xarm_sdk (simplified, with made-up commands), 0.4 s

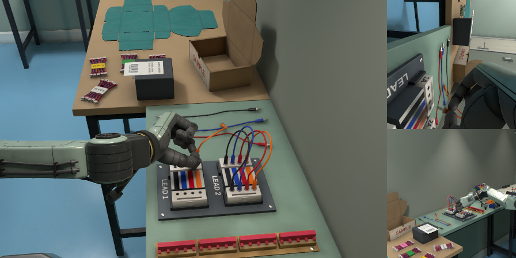R 587 73 73, 82 12 -56, -11 99 5, 0, tips 23 42 129, 26 63 131, 9 54 77, -13 51 68. Base. Camera 516 -525 633, 8 77 -64, 100 -9 1
arm.set_servo_cartesian([587.2, 72.5, 72.7, 174.4, 55.9, -178.2])
arm.set_gripper_position(0)
arm.move_thumb(22.8, 42.2, 128.7)
arm.move_index(25.6, 63.2, 130.7)
arm.move_middle(8.5, 54.4, 76.5)
arm.move_ring(-13.4, 51.4, 67.6)
base.move(0.0, 0.0, 0.0)

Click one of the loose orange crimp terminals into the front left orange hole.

arm.set_servo_cartesian([588.8, 72.5, 70.4, 172.1, 62.9, -181.0])
arm.move_thumb(22.9, 45.5, 127.1)
arm.move_index(26.2, 59.2, 128.5)
arm.move_middle(8.5, 54.4, 76.7)
arm.move_ring(-13.5, 51.5, 67.6)
base.move(-0.2, 0.0, 0.0)
